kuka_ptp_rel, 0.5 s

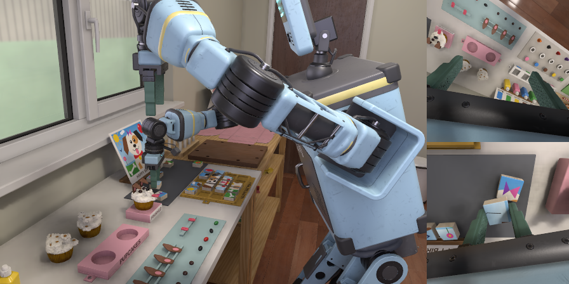R joints 90 32 -73 74 71 -91 44, 586 -230 52, 1 -1 -100, 7 100 -1, 36. L joints 137 32 -82 78 109 -115 52, 504 203 436, 0 0 -100, 0 100 0, 110. Torso joints 453. Base. Camera 365 1017 605, 1 -95 -30, -100 -1 2

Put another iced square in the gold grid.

R: PTP_REL {A1 -6.32, A2 23.67, A3 0.50, A4 30.26, A5 2.58, A6 2.18, A7 -23.47}
R: GRIP(35.1)
L: PTP_REL {A1 -0.03, A2 0.04, A3 -0.01, A4 -0.04, A5 -0.03, A6 0.01, A7 -0.08}
